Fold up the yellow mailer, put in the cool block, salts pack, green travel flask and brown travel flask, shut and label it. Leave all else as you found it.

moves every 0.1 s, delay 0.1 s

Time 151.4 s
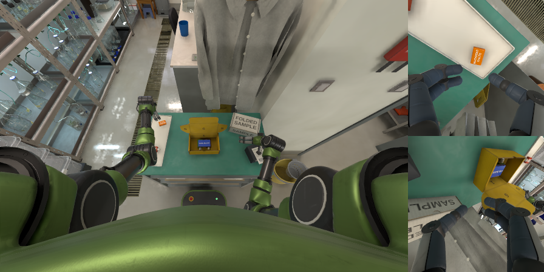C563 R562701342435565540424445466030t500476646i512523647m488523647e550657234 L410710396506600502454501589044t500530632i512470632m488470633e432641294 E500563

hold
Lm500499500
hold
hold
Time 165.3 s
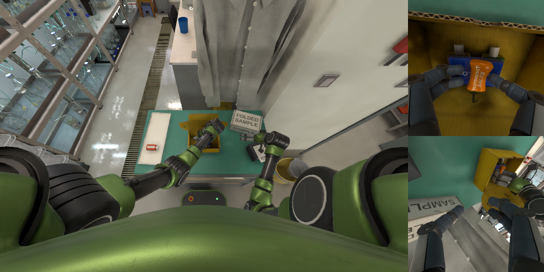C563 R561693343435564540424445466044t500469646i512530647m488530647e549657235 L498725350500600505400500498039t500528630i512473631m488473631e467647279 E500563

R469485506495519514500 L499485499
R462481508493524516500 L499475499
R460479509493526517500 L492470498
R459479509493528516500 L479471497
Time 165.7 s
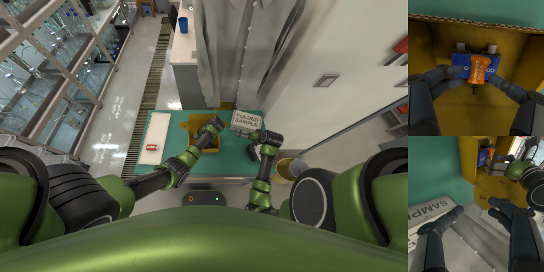C563 R551687346436557552429431488044t500469646i512530647m488530647e549657233 L498719350500600506400500498039t500528630i512473631m488473631e467648278 E500563

R458479509494529516500 L465475495499500495500
R458478510494529515500 L457476494498500487500
R457478510495529514500 L452478493498501479500
R457478510495530513500 L450482492498501475500
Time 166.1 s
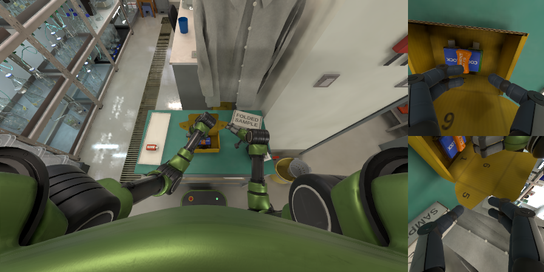C563 R536680350448551569444419517044t500469646i512530647m488530647e552656230 L486709348510599504400510498039t500528630i512473631m488473631e459652272 E500563

R457479510496531512500 L453492492498501475500
R458478511497531512500 L460503492498500478500
R459479510498531512500 L472509493499500484500
R459479511498531512500
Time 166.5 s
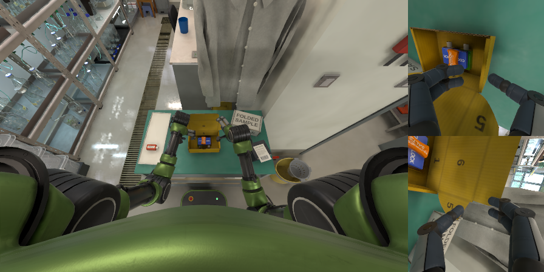C563 R522672355469548582467414538044t500469646i512530647m488530647e555657235 L472707346538592501408538498039t500528630i512473631m488473631e448655263 E500563

R461480509499529511500
R465481508499527510500
R474486505500520508500
R485491503500511505500 L500499499
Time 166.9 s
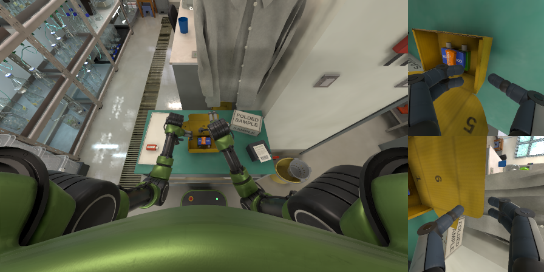C563 R509665358494547588493412546044t500469646i512530647m488530647e551657247 L469709345543590501410543498039t500528630i512473631m488473631e446656260 E500563

R495497500500504502500
hold
hold
R501499499
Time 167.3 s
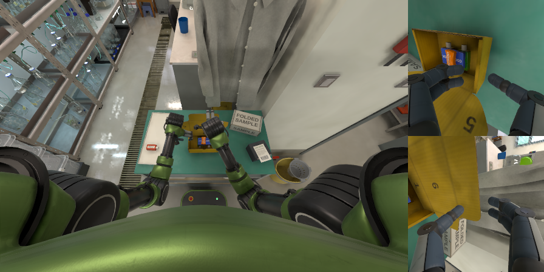C563 R506664359499547588499412547044t500469646i512530647m488530647e549657250 L469709345542591501409542498039t500528630i512473631m488473631e446656260 E500563

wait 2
R501499499
hold
R501499499
hold
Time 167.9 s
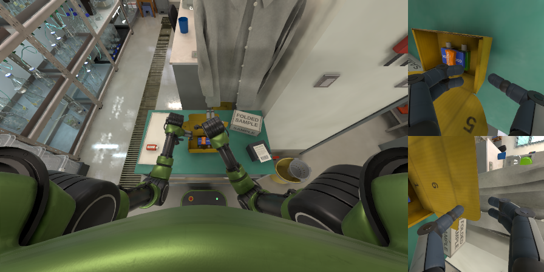C563 R507664359498547588499412547044t500469646i512530647m488530647e549657250 L469709345542591501409542498039t500528630i512473631m488473631e446656260 E500563

hold
R500503505 L501508499t500491500i500509500m500509500
R499507511 L502516500499501500500t500488500i500512500m500512500
R499512515 L502523499t500498499i500502499m500502499
R500514516 L501523500t500492495i500506497m500506497
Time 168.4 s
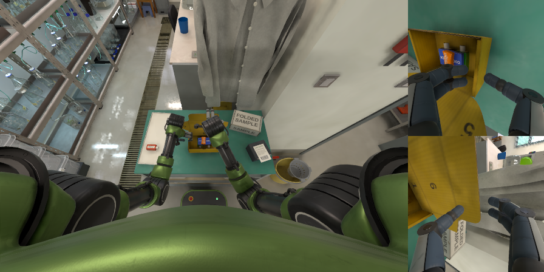C563 R506666362498547588499412547044t500469646i512530647m488530647e548657252 L470712345542591500409542498022t500520630i512481631m488481631e446656260 E500563

R500512513 L500519499t500498499i500501499m500501499
R500508508 L500512499t500491497i500507498m500507498
R500504503 Lt500488494i500510496m500509496
L500502498t500486491i500512495m500512495
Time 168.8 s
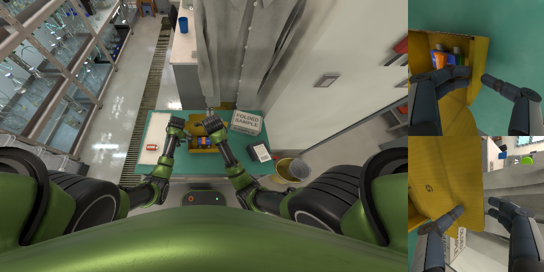C563 R506670366498547588499412547044t500469646i512530647m488530647e547657254 L470718345543590500410543499014t500514627i512483629m488483629e446656261 E500563

Lt500491495i500510497m500510497
Lt500509507i500496505m500496505
Li500491507m500492507
Rt500504500i500495500m500496500 L500501499i500489507m500490507
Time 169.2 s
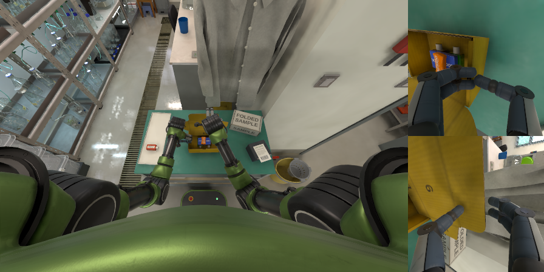C563 R506670366498547588499412547044t500469646i512530647m488530647e547657254 L470718345542591500409542498001t500509625i512491627m488491627e446656261 E500563

Rt500505500i500494500m500495500 Li500491505m500491505
R501500499t500505500i500494500m500495500 Li500493504m500493504
Rt500505500i500494500m500495500 Lm500494504
Rt500505500i500494500m500495500
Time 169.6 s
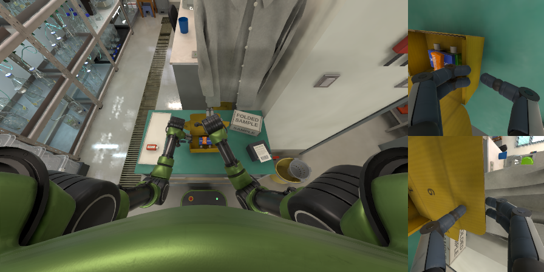C563 R506670366498547588499412547034t500474646i512524647m488525647e547657254 L470718346543590500410543498015t500516629i512483631m488484631e446656261 E500563

Rt500505500i500494500m500495500
Rt500505500i500494500m500495500 Li500498502m500497502
Rt500505500i500494500m500495500
Rt500506500i500499499m500495500 Li500499502m500498502
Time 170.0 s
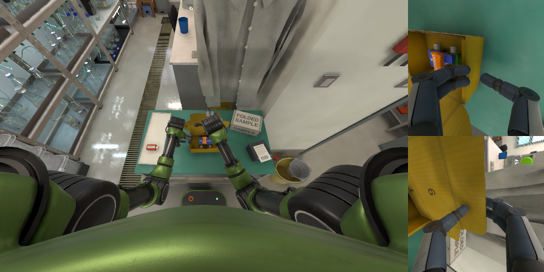C563 R506670366498547588499412547024t500478646i512519648m488520647e547657254 L470718346543590500410543498016t500516629i512483631m488483631e446656261 E500563

Rt500507500m500500499
Rt500507499m500500499
Rt500508499 Li500500501m500499501
Rt500509499
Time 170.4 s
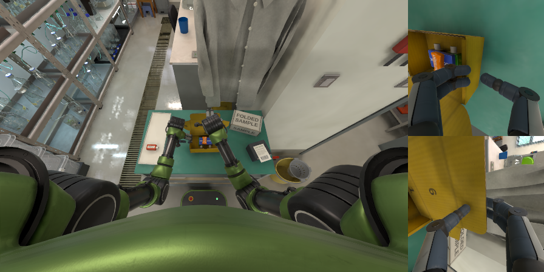C563 R506670366498547588499412547022t500481647i512520647m488520647e547657254 L470718346543590500410543498015t500516629i512483632m488484631e446656261 E500563

Rm500499500
Rt500510499 Li500500501
Rt500508497i500496499m500497499 Lm500499501
Rt500515493i500490497m500490497 Li500501500m500500501
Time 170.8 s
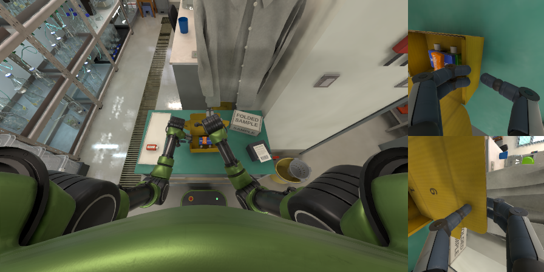C563 R506670366498547588499412547021t500483648i512520647m488521647e547656254 L470718346543590500410543498015t500516629i512484631m488484631e446656261 E500563

Rt500521489i500485494m500485494
Rt500521489i500483494m500484494
Rt500517492 Li500501500m500500501
Rm500487495
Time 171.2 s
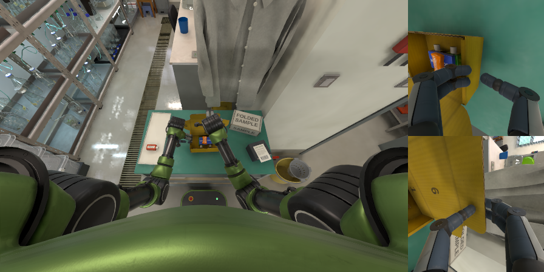C563 R506670366498547588499412547008t500491643i512515646m488516645e547656254 L470718346543590500410543498015t500516629i512484631m488484631e446656261 E500563

R500500500t500513494 Lm500500501
Lm500500501
R500501499 Li500500499
hold
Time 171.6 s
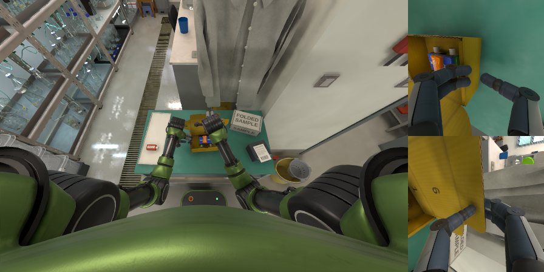C563 R506670366498547588499412547007t500491643i512514645m488516645e547656254 L470719345543591500410543498014t500516629i512485631m488485631e446656261 E500563

hold
R500502498
R501504493506501500500
R501506487511501500500t500512495i500488495m500487495 Lm500500501
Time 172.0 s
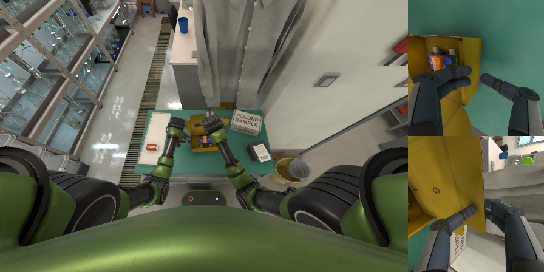C563 R506670366498547588499412547006t500492643i512514645m488516645e547657254 L470719345542591500409542498014t500516629i512485630m488485631e446656261 E500563

R501508482515500500500
R501509481516500501500 Lm500501500
R500511481517500501500 Lm500499500
R500513483518500500500t500510496i500487495m500486494 Lm500499500
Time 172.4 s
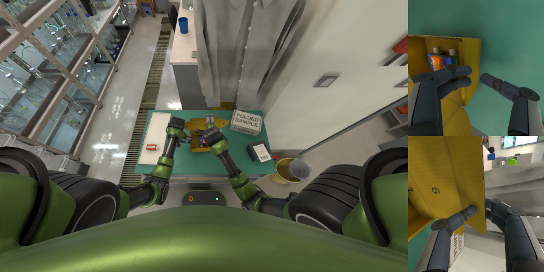C563 R507672361499531595500405531005t500493643i512514645m488516645e552657245 L470719346542591500409542498014t500516629i512485630m488486631e446656261 E500563

R500516484519500500500m500485494
R500518485519500500500i500487495
R499520486519499500500
R499522489518499500500
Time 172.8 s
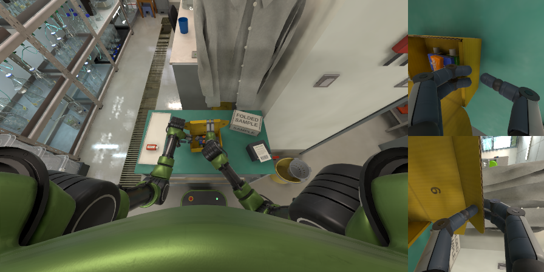C563 R507676356499509600500400509001t500495643i512512644m488513644e560657235 L470719346542591500409542498014t500516629i512485630m488486631e446656261 E500563

R499522492517499500500t500509496m500489496
R499522494516500500500t500510496 Lm500498500
R498522497515500500500m500491497
R498522499514499501500t500511495
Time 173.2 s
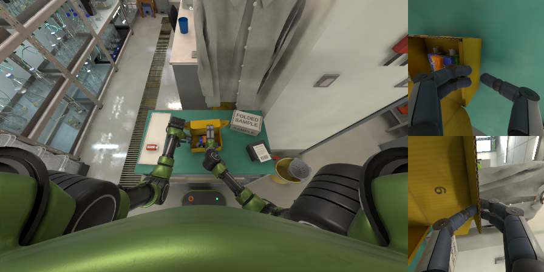C563 R507683353499488599500401488000t500494644i512510643m488510643e563656232 L470719346542591500409542498014t500516629i512485630m488485630e446656261 E500563

R498521502513499501500i500490497m500491497 Lm500498501
R499520504512499500500t500512494
R498515504509499500500
R499508503504500500500 L500499499
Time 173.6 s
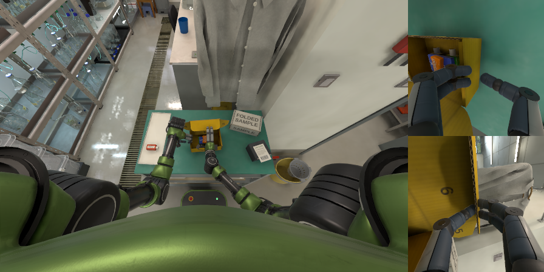C563 R507689355498472596500404472000t500494644i512509643m488509643e561657235 L470719346542591500409542498014t500516629i512485630m488485630e446656261 E500563

R499497498495500500500 L500496499
R500487492488500499500 L500490499
R500481490483500499500 L499479499m500500501
R499480490483500500500 L496468499m500501500
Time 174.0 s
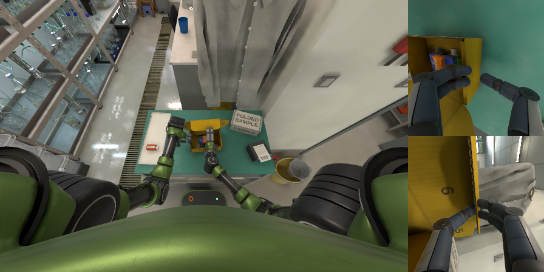C563 R507687354498478598500402478000t500494644i512509643m488509643e561657234 L470717345542591500409542498015t500516629i512485630m488484631e446656261 E500563

R498486494488500500500 L486457499
R498493497 L478453499
R499498499 L481465499
L489483499500500500500
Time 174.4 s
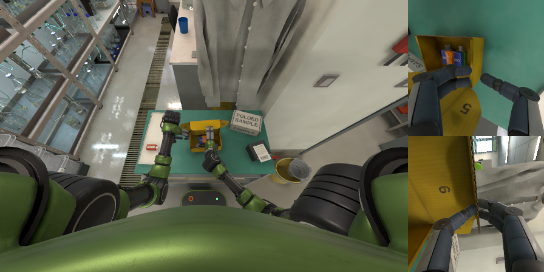C563 R506683352498491600500400491000t500494644i512509644m488509643e564656231 L465702345542591500409542498014t500516629i512485630m488484631e445656261 E500563

hold
hold
hold
Lt500501501i500500501
Lt500507507i500493507m500494506
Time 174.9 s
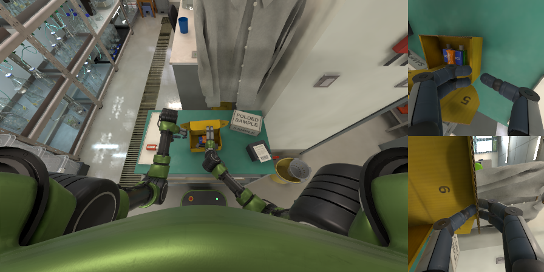C563 R507683352498491600500400491000t500494644i512509644m488509643e564656231 L463700345542591500409542498014t500516629i512485630m488484631e445656261 E500563

Lt500526516i500476516m500476515
Lt500545516i500460516m500460516
Lt500547509i500454509m500454509
hold
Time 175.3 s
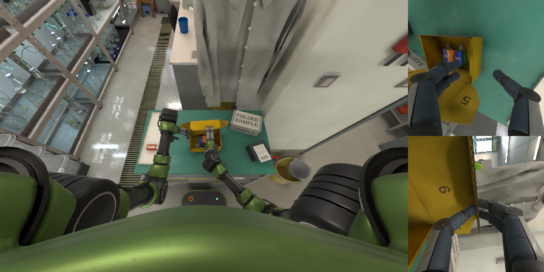C563 R507683352498491600500400491000t500494644i512509644m488509643e564656231 L463700345542591500409542498078t500549647i512455648m488455648e445656261 E500563

Lt500516498i500482498m500483498
Lt500508498i500490498m500490498
Lt500504499
Rt500510496i500493498m500494498 L500498500501501500500t500497499i500503499m500504499
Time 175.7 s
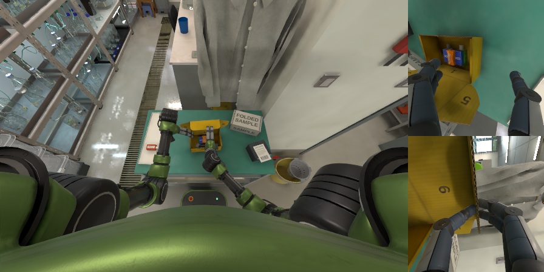C563 R507683352498491600500400491000t500494644i512509644m488509643e564656231 L463700345542591500409542498126t500574646i512428647m488428647e445656261 E500563

Rt500503498i500497499m500498499 L498494505505509499500t500488500i500512500m500512500
Rt500499500i500501500m500501500 L495489510510518499500t500488500m500512500
R500499498t500498500i500502500m500502500 L493485513514524498500t500488500i500511500m500511500
R500499497t500497500i500503500m500503500 L492484514516526498500t500489500i500511500m500512500
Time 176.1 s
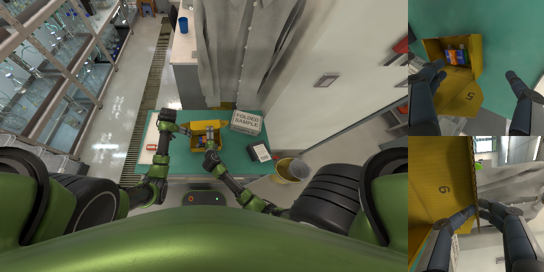C563 R507683352498491600500400491001t500493645i512511644m488511644e564656231 L462698348543590501411543514107t500563646i512438647m488439647e445656261 E500563

R500497492t500496500i500504500m500504500 L492484514516527498500t500489500i500511500m500512500
R500495486t500486500i500513501m500513501 L492484514516527498500t500489500i500511500m500512500
R501492477t500486501i500515502m500516502 L492484514516527498500t500489500i500511500m500512500
R502489471500499498500i500511502m500512502 L492484514516526498500t500489500i500511500m500512500
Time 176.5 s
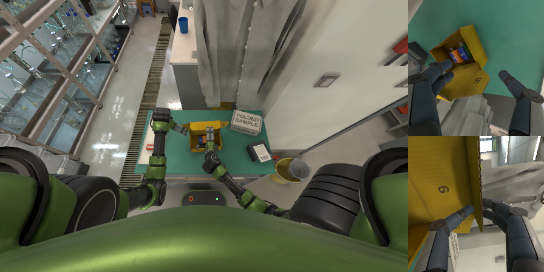C563 R507682349499491600500400491019t500484645i512520645m488520645e565656230 L460692353547588503423539550080t500549646i512451647m488453647e444656259 E500563

R510488478497494489500i500504501m500505501 L492484514516526498500t500488500i500511500m500512500
R520489489493488479500t500498500i500499500m500498500 L492483515516526498500t500488500i500512500m500512500
R527491499491483472500i500496500m500495500 L492483515516527498500t500488500i500512500m500512500
R528492502490480470500 L492484515516527498500t500488500i500512500m500511500
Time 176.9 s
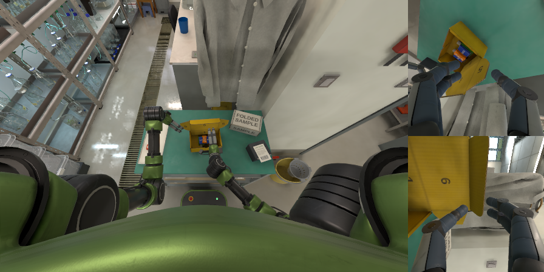C563 R511679343488498599484401496033t500476645i512526647m488527646e572654224 L457686359550586504446528579052t500535646i512465647m488468647e442656260 E500563

R528492503489477471500 L492485514515526498500t500494500i500507500m500505500
R527491503489475472500 L493485514514524498500t500494500i500506500m500504500
R527491502490473474500 L495489509510517498500t500497499i500503499
R527491503492472475500 Lt500492498i500506499m500506499
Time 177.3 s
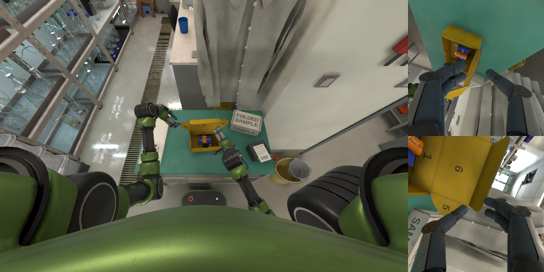C563 R520677344464520591452413500030t500476645i512523647m488523646e567652214 L454681364553584503474513596034t500526646i512474647m488475647e440655263 E500563

R528491504493470476500 Lt500499500i500502500m500501500
R528492504494469477500
R528493506495468478500 L500500499
R527494508497467479500
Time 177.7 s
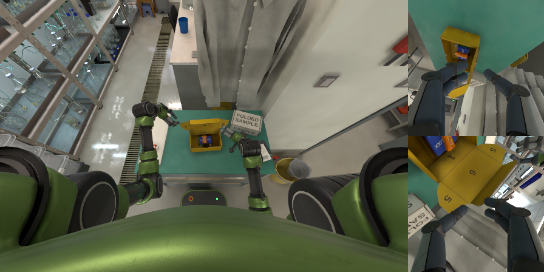C563 R530674345442541571431429485030t500476645i512523647m488523646e556653217 L454680365554584503478511597029t500523645i512477647m488478647e440655264 E500563

R526495511499466480500
R524497513500466481500
R521500516502466481500
R517503519504466482500
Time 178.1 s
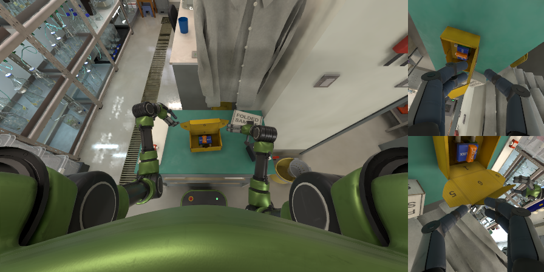C563 R539673349430557543428446456030t500476645i512523647m488523646e552657233 L454680365554584503478511597030t500524646i512477647m488477647e440655264 E500563

R512506522506466482500
R507508524507467482500
R502509524509468481500
R499510524511468482500
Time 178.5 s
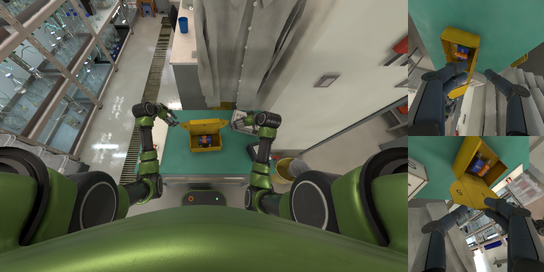C563 R543676357432571518444465425030t500476645i512523647m488523646e555657251 L454680365554584503478511597030t500524646i512477647m488477647e440655264 E500563

R498510523512470482500
R498509521512473483500
R498506513509482488500
hold
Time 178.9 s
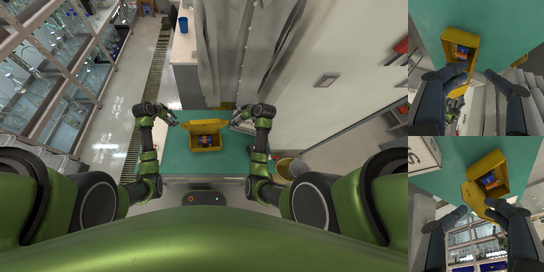C563 R542680365444583506469486406030t500476645i512523647m488523646e556655262 L454680365554584503478511597030t500524646i512477647m488477647e440655264 E500563

R500500500
hold
hold
hold
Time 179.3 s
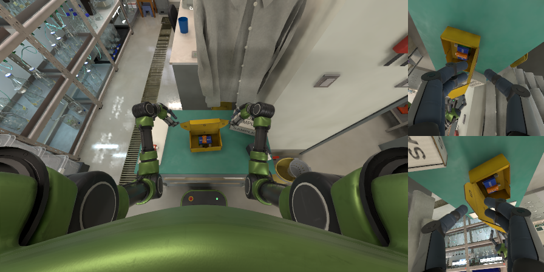C563 R542680365446584506473489404030t500476645i512523647m488523646e556655263 L454680365554584503478511597030t500524646i512477647m488477647e440655264 E500563

hold
R502499509500497500500t500501500i500499500 L506506499500497500500t500497499i500502499m500502499
R503501517500494500500t500506498i500496499m500496499 L512513499500495500500t500494498i500505499m500504499
R498508516500494500500t500502500i500499500m500499500 L516519499500495500500t500498500i500502500m500502500
R491517509t500506498i500495499m500496499 L516519500500496500500t500496499i500503499m500503499
